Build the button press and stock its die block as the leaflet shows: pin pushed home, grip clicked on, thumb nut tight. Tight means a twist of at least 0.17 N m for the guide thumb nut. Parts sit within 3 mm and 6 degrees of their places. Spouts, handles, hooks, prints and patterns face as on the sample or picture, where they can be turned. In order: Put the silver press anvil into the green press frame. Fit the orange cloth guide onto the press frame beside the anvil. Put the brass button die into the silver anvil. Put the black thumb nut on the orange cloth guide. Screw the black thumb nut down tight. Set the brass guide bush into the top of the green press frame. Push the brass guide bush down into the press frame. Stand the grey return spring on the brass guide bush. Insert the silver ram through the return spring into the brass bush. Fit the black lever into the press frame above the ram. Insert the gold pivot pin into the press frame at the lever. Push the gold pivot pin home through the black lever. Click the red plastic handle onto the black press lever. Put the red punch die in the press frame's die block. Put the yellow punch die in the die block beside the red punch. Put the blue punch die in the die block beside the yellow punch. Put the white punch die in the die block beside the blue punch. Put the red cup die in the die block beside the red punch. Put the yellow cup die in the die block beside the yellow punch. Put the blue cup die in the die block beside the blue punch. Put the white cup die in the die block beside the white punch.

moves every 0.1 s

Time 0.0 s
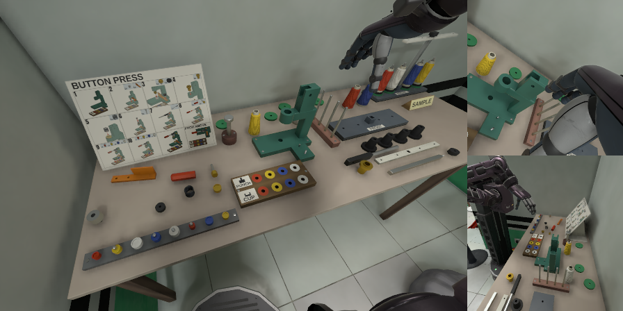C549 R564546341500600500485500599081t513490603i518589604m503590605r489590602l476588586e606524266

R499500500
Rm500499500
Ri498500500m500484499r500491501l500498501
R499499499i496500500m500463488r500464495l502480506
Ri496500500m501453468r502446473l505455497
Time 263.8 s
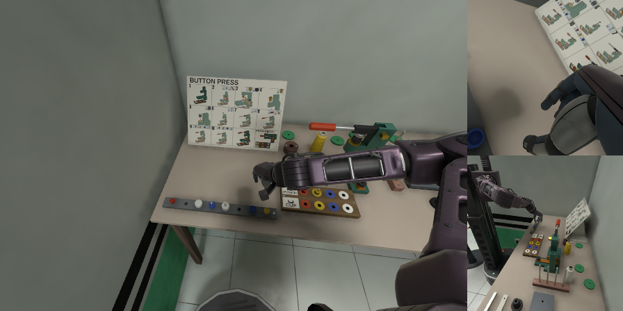C549 R520628328500600500452500588022t512515604i512563606m505536562r492534556l482533549e595559294

R446493491500483500500
R445493491500487500500
R445494490500492500500
R446496489500495500500e454503525
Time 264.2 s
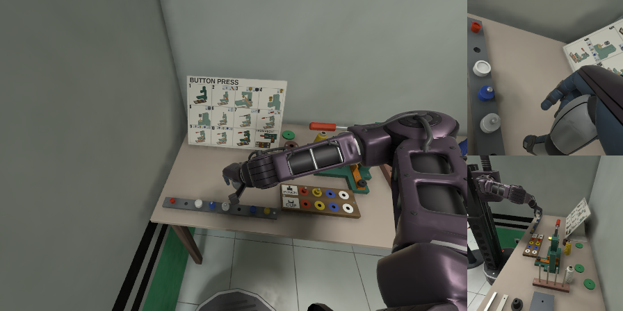C549 R498626324500600500438500579022t512515604i512563606m505536562r492534556l482533550e579559306

R452502491e457506520
R461508493e464510514
R475514494e474514508
R485517496e484514504
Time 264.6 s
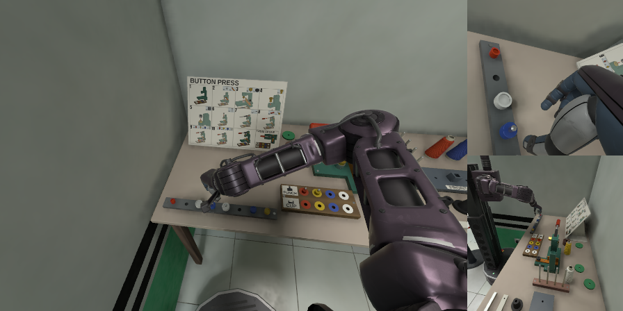C549 R484630321500600500437500578022t512515604i512563606m505536562r492534556l482533550e564563312

R493516498e492513501
R497512499e497508500
R499507499
hold
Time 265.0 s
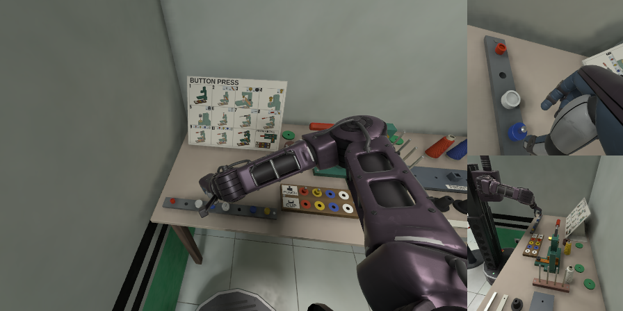C549 R483635321500600500437500578022t512515604i512563606m505536562r492534556l482533550e561566312

hold
hold
R500503499
R499507499
R499513499
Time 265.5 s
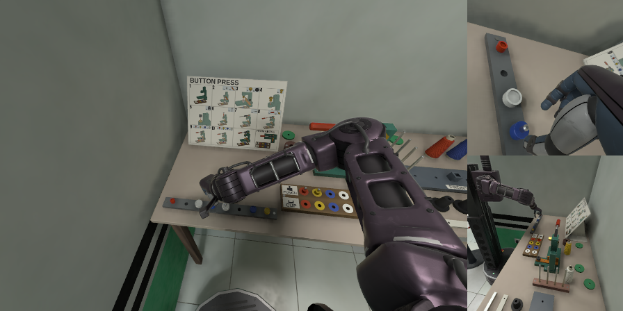C549 R483636321500600500437500578022t512515604i512563606m505536562r492534556l482533550e561568312

R499517499
R500520499
R500519499
R499514499
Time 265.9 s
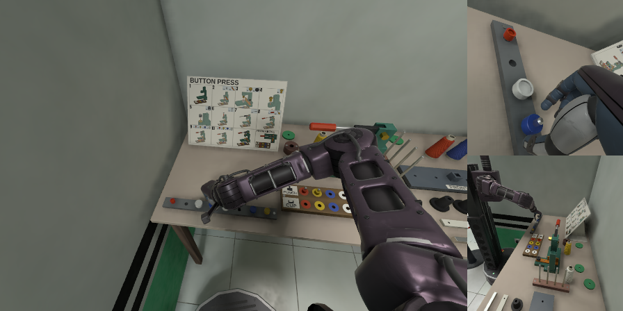C549 R484644321500600500437500578022t512515604i512563606m505536562r492534556l482533550e561573311

R499509499
hold
hold
R499500500
hold
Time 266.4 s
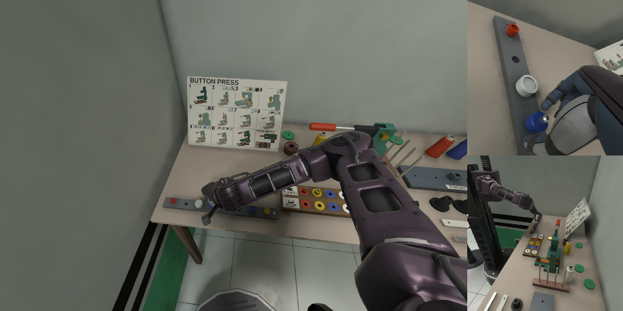C549 R483646321500600500437500578022t512515604i512563606m505536562r492534556l482533550e560575311

hold
R499499499t500505500i500494500
hold
Rt500505500i500494500
Rt500504500i500493500
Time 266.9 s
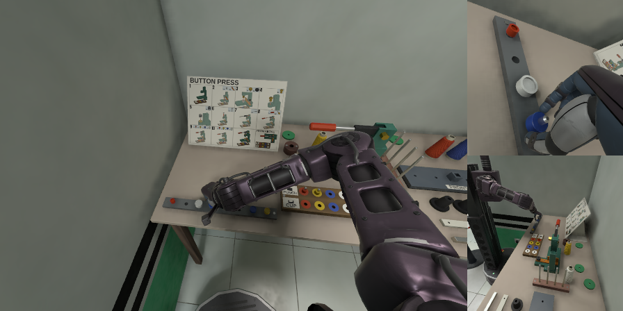C549 R483646321500600500437500578015t513520604i513558606m506536562r492534556l482533550e560575311

Rt500504500i500494500
Rt500504500i501493500
Rt500501500i500497499
Rt500505499i501493498m500500499r500500499
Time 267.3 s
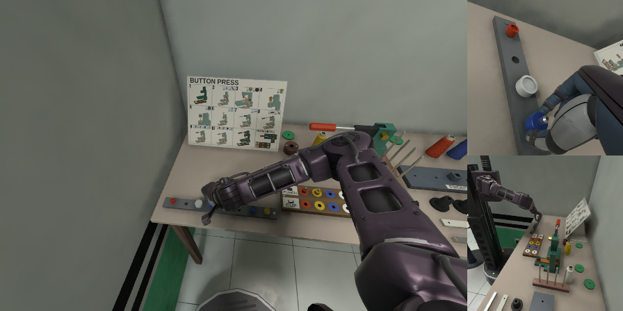C549 R483646321500600500437500578011t513522605i513553606m506536562r492534556l482533550e560575311

Rt501510497i502489496m500500497r500500497l500500498
Rt501512497
R499499499t501512497i502489497m500500497
R499496499m500500497r500500498l501500498
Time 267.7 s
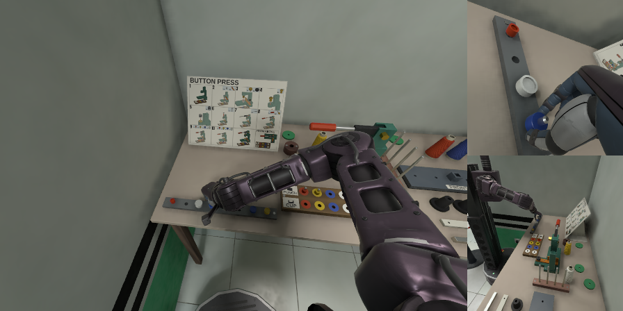C549 R483646321500600500437500578010t513522604i513552605m506536559r492534553l482533548e560575311

R500492500r500500498
R502488500m500500497r500500498l501500498
R509485502e511486500
R518484504m500500497r500500498l500500498e519482498
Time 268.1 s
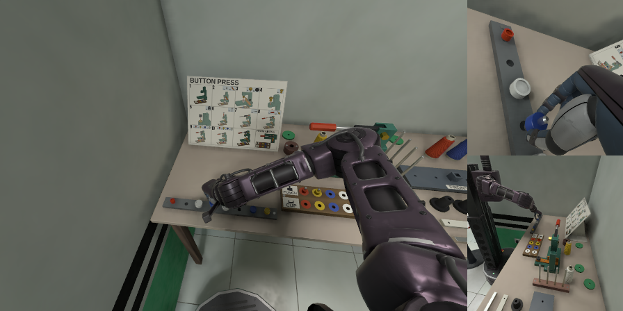C549 R485642322500600500437500578010t513522604i514552606m506537556r492533551l483533546e563572311

R528484506500502500500e528481494
R538486508500505500500
R546488508500508500500t502512497m500501498r500501498l500501499
R550492506499512500500
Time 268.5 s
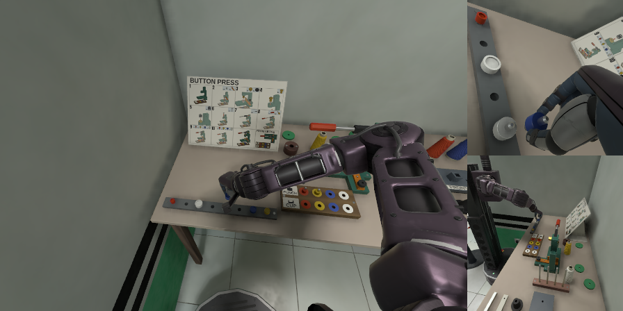C549 R500636325500600500442500581010t513522604i514552606m506537554r492533549l482533544e576566307

R551493505500516500500e541492476
R550494503500518499500e535493476
R551495503500519499500r500501499l500501499e534495473
R551496503500519499500e535496470
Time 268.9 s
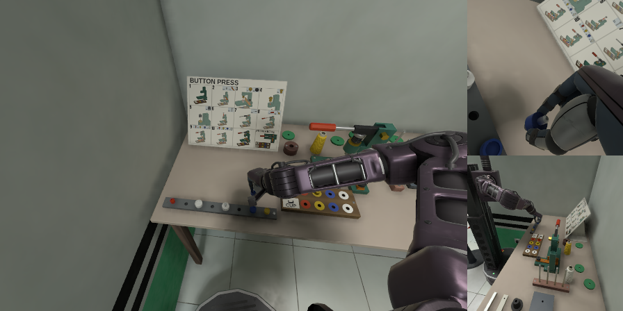C549 R521634327500600500463500593010t513523604i513552606m506538553r492534548l482534544e592563297

R552495503500519500500e532495468
R551495503500520500500e528494469
R551495503500520500500
R550496503500519499500t502511497r499501499
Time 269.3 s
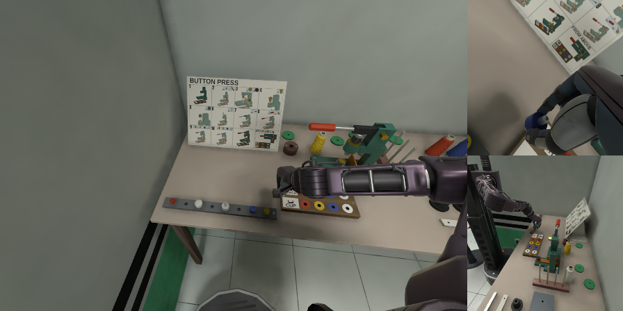C549 R542632329499600500490500599010t513523604i513552606m506538553r492535548l482535543e603561284

R551497503500518499500
R552499503499518499500
R553502504500517499500
R553505505500516499500
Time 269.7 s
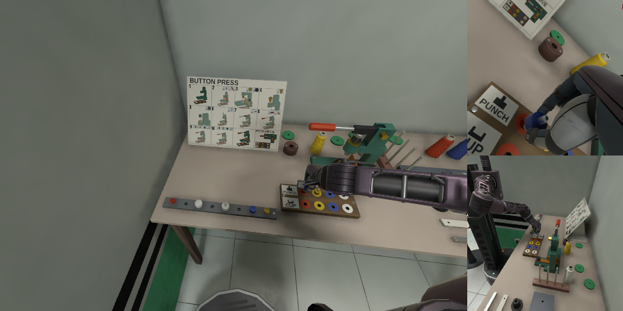C549 R563632330500600499515501599010t514523604i513552606m506538553r491536547l482535543e611560271

R549509505500514500500
R544512504500513500500
R536514503500510500500
R526514503500507499500
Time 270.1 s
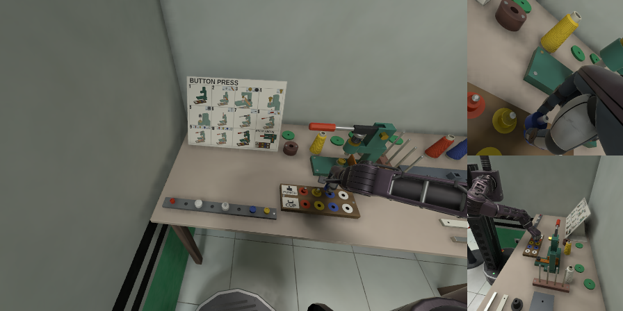C549 R582637332499600499533501595010t514523604i513552606m506538553r491536547l482535543e614561264

R515513502500504499500
R506510501
R500506500
hold
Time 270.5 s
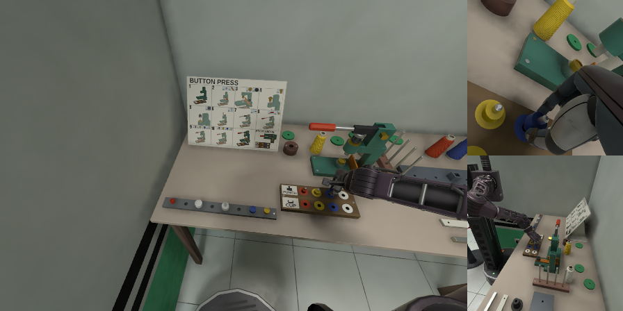C549 R586641333500600499536501593010t514523604i513552606m506538553r491536547l482535543e613562265

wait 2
R499500500
hold
R500500499501500499500
R500500499501500498500
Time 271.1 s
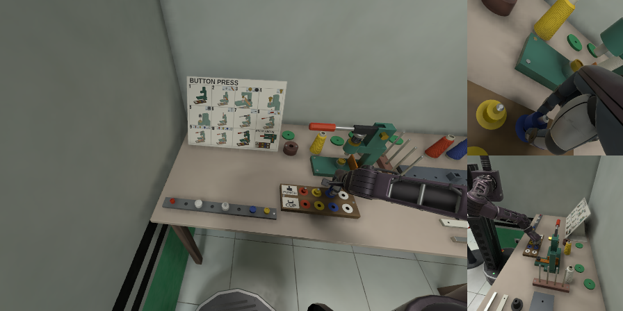C549 R586641333500600500536500593010t514523604i513552606m506538553r491536547l482535543e613562265

R500501499
R499503500
R499505499
R499506499
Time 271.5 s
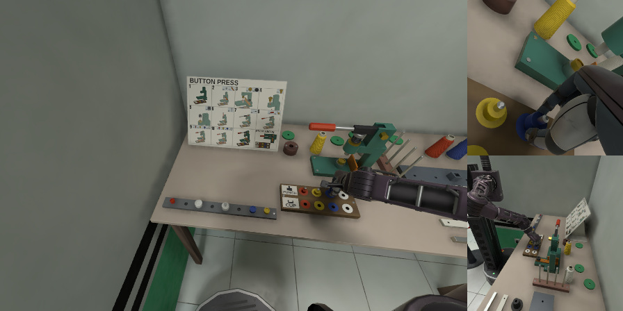C549 R586643333501600500536499593010t514523604i513552606m506538553r491536547l482535543e613562266

R500506499
R499505500
R499504500
hold
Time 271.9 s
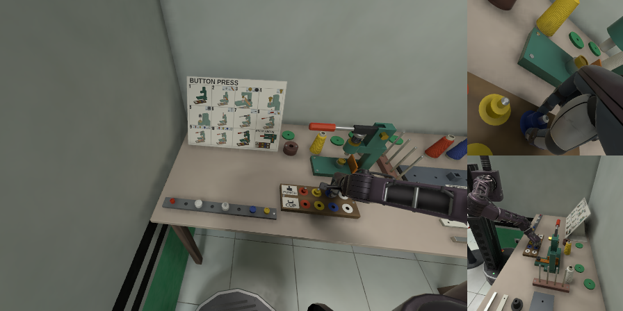C549 R586645333502600500536499593010t514523604i513552606m506538553r491536547l482535543e613563267

hold
R499500499
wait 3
Rt500506499i501493498
R499499500t500501500i500499500
R499498500t500498500i500502500
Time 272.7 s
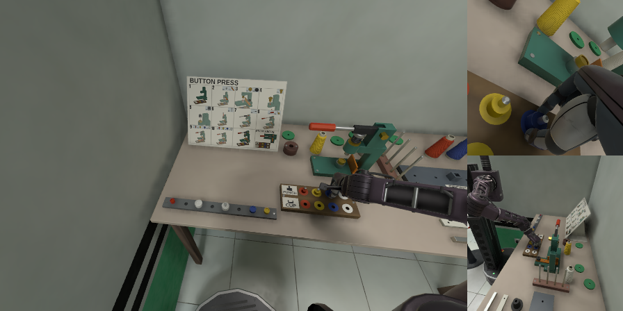C549 R586645333501600500536499593011t514522605i513553606m506538553r491536547l482535543e613563267

R499498500t500496500i500504500
R499496500t500493499i500510499m500500501r500499501l500500501
R499493500t500491500i500511499m500499505r500498503l500499503
R497488500t499495500r500499505
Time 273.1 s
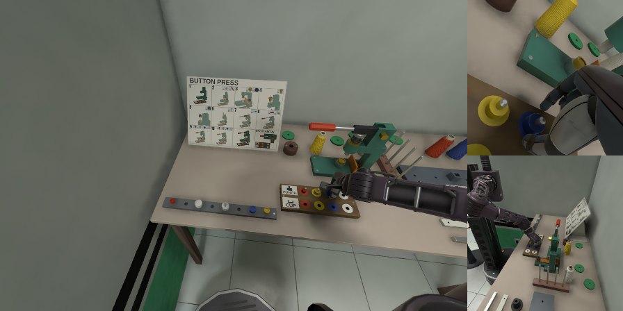C549 R586643333501600500536499593023t514514604i513563605m506537555r491534549l482534545e613563266

R494482500500498500500i499503500m500500505l501498504
R485480500500495500500m500500505r500500502l500500503
R475481499500492500500r500500502
R462485500500488500500m500500503l500500501e497496511
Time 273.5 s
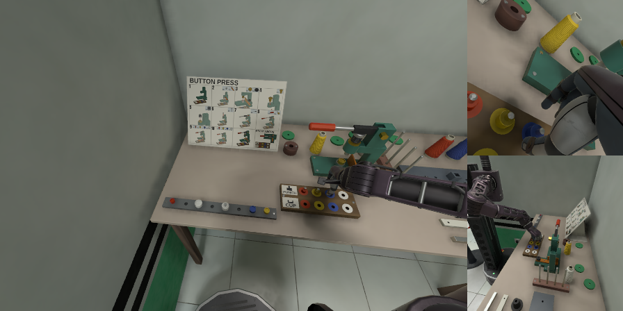C548 R579636333501600500528499596025t513513604i512565605m506537561r491534553l481534548e613561265

R453489500500484500500r500500502l500500501e493496518
R447491499500481500500
R446494497499480500500r500500502l501500501
R448494495500480501500
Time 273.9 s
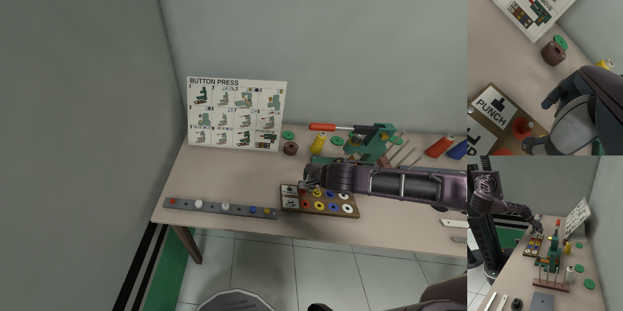C549 R558632332501600500502500600025t513513604i512565605m506537562r491534555l482534549e610560273

R450494492500480501500
R453494490500480501500l500499501e488498520
R454494490500479500500
R455494490500479500500
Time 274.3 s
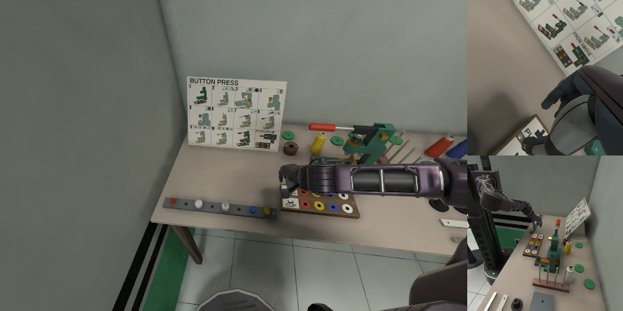C549 R540630328501600501474499596025t513513604i512565605m506537562r491534555l482533550e605560282

R454494489499480500500
R455494489499480501500
R455494490500480501500e479496524
R454494490500480501500e475494526
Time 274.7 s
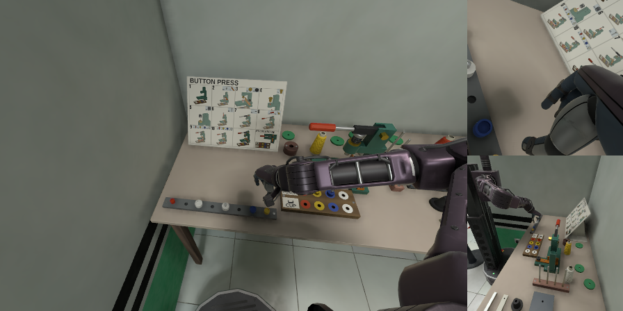C549 R521628324500600501448500585025t513513604i512565605m506537562r491534555l482533550e597560292

R453494491500480500500
R452495492500480500500
R453496493500481500500
R460502494499484501500
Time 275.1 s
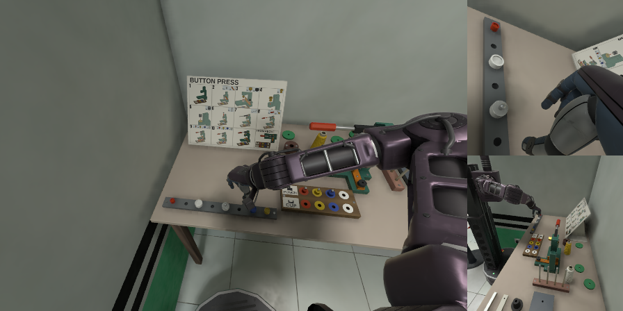C549 R503626321500600500427500568025t513513604i512565605m506537562r491534555l482533550e585557302

R467508495499487501500
R478515497500491500500e481507511
R487517498500495500500e486508507
R493516498
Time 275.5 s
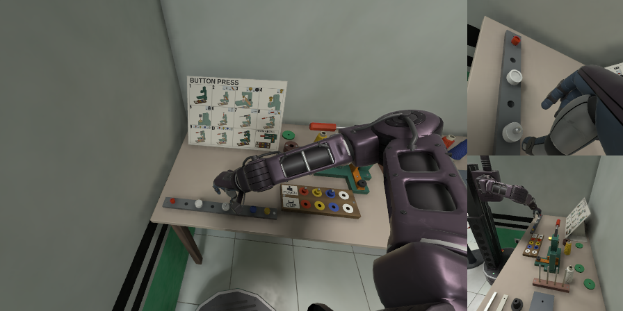C549 R495632320500600499419501559025t513513604i512565605m506537562r491534555l482533550e576560307

R497512498500499500500
R499507499
hold
hold
hold
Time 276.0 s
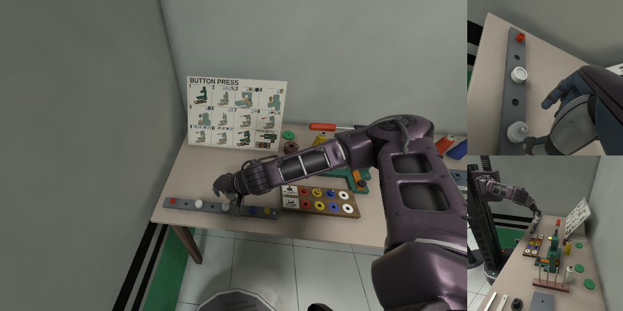C549 R494635320500600499419500559025t513513604i512565605m506537562r491534555l482533550e575562308

R500503499
R500507499
R499513499
R499517499
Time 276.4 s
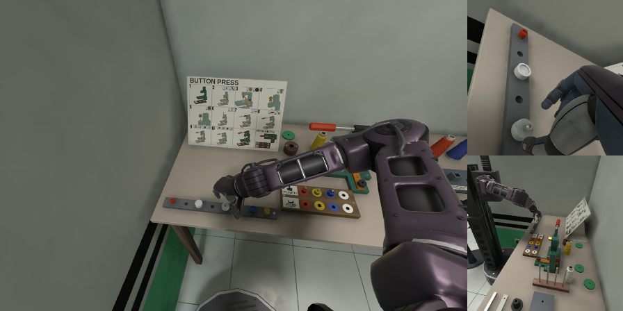C549 R494638320500600499419500559025t513513604i512565605m506537562r491534555l482533550e575565308

R499519499
R499519500
R499515499
R499509499
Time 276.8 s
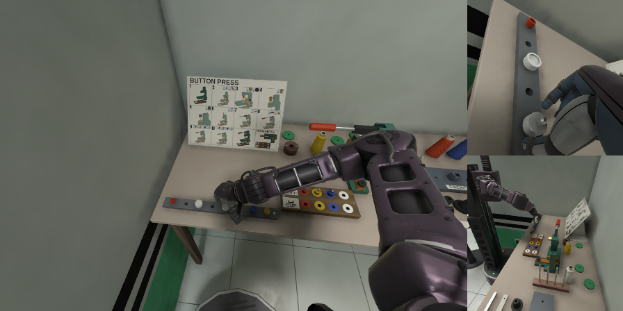C549 R495645320500600499419501559025t513513604i512565605m506537562r491534555l482533550e574570307

R499504499
hold
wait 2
Rt500505500i500495500
hold
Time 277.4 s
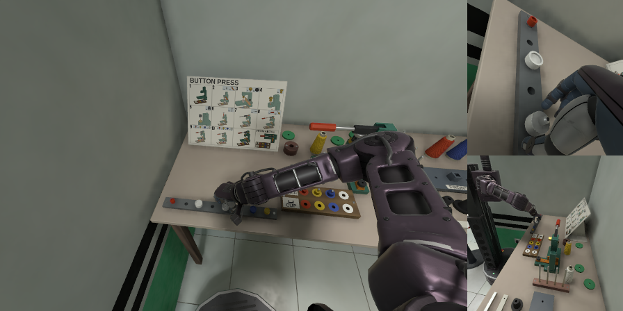C549 R494646320500600499419500559024t513514604i512564605m506537562r491534555l482533550e574571307

Rt500505500i500495500
Rt500504500i500495500
Rt500504500i500495500
Rt499504500i500494500
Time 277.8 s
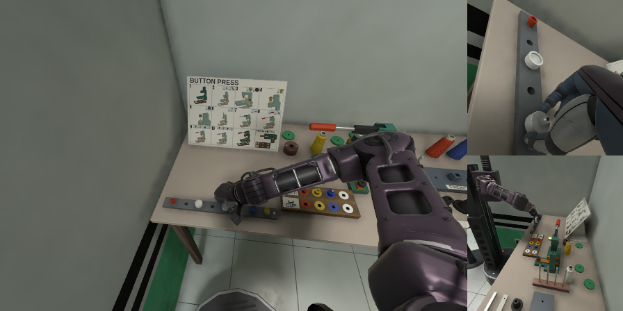C549 R494646320500600499419500559015t513520604i513557605m506537562r491534555l482533550e574571307

Rt500504500i501494500
Rt500501500i500498500
Rt501505498i501495498l501500499
Rt501510497i501491497m500500497r500500497l501500498
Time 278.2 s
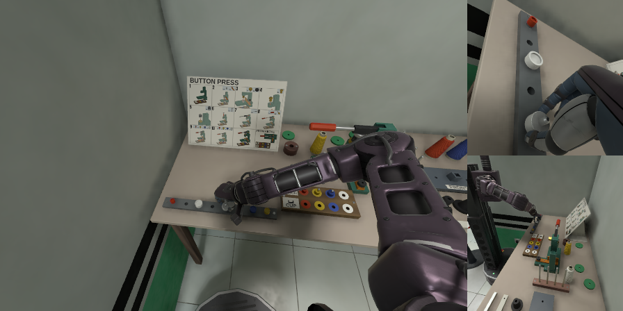C549 R494646320500600499419500559013t513521605i513555606m506537562r491534555l482533550e574571307

R500498499t501511497i501490497
R499496499l501500498
R500492499m500500497r500500498l501500498
R502489500501501500500r500500498
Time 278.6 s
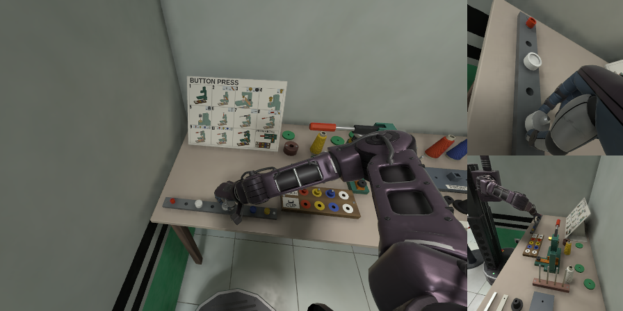C549 R495645320500600499419500559011t513522604i513554605m506537559r491534552l483533548e574570307

R507485501501504500500m500500497r500500498l500500498
R514484502500508500500e514488495
R522484503500511500500m500500498r500500498l500500498
R531486504500515500500
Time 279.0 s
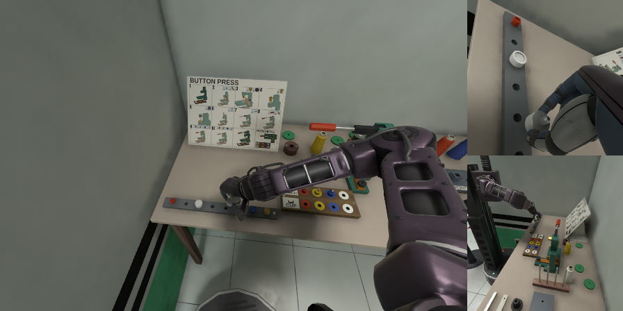C549 R500639321500600500425500566011t513522604i513554605m506537556r492534550l482533545e579566305

R537487505500517500500m500500498r500501498l500501498
R540488505500519500500
R539490505500519500500
R540492504500520499500m500501499r500501499l500501499e526493478
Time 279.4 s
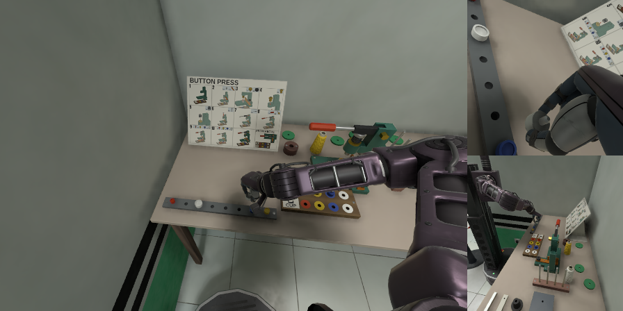C549 R516634323499600500444500583011t513522604i513554605m506537554r492535548l482534544e592565296

R541494504500520499500
R541496503500520500500
R541498502500519500500
R541499501500519499500
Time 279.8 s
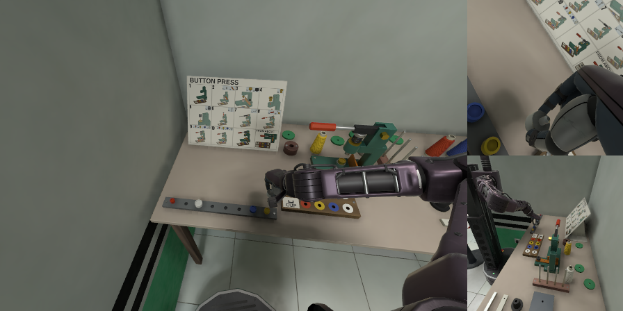C549 R533632325499600500469500595012t513522604i513554605m506538553r492535548l482534543e602563286

R541499502500519499500
R540499502500519500500
R540499502500520500500
R541499501500520499500e512493479
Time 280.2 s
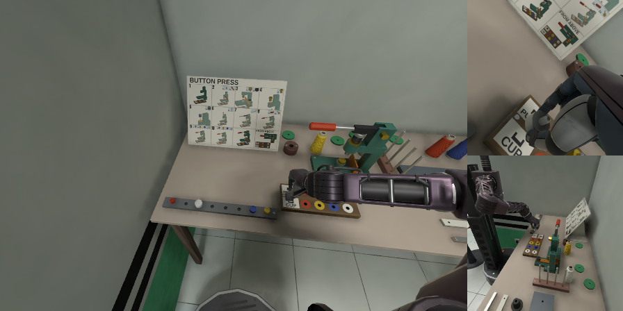C549 R550632326499600500496500600012t513522604i513554605m506538553r492535548l482534543e608562276

R541499501500519499500e511493479
R540499502500519500500
R541500502500520500500
R542500503500519500500
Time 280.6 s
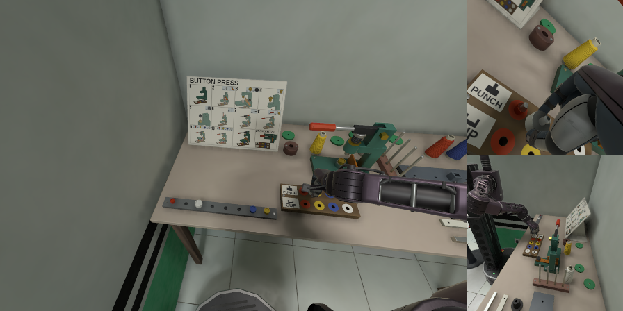C549 R567632327499600500524500597012t513522604i513554605m506538553r492535548l482534543e613561268

R544502504500519499500
R546504506500518499500
R545507507500517499500
R542510508500515500500
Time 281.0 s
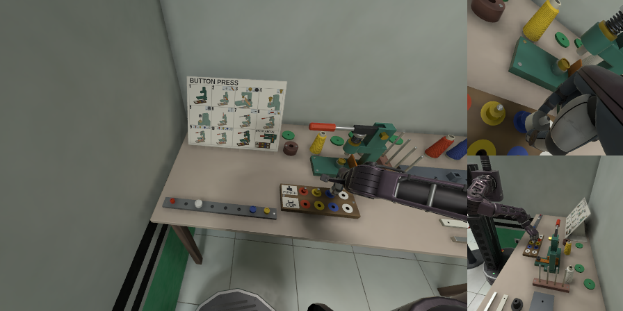C548 R585634329499600500548500588012t513522604i513554605m506538553r492535548l482534543e615560262

R535513507500512500500
R526514505500508500500
R515513503500505499500
R506510501
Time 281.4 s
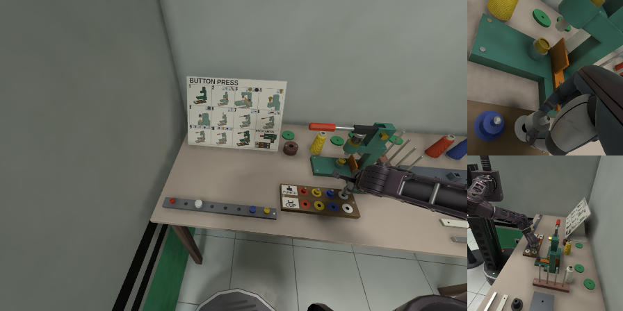C549 R597639331499600500559501581012t513522604i513554605m506538553r492535548l482534543e614561262

R500506500
hold
hold
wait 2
R499500500500500499500
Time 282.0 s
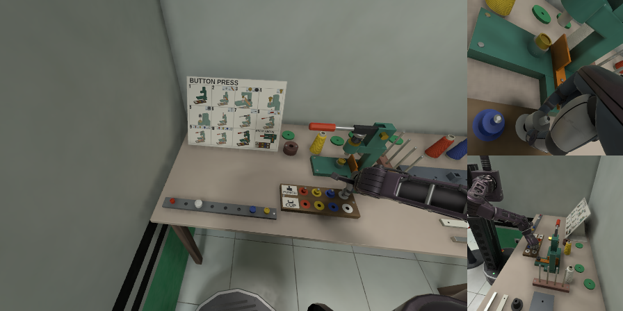C549 R597641332500600500559500581012t513522604i513554605m506538553r492535548l482534543e614561263

hold
R499500500500500498500
R499501500
R499503500
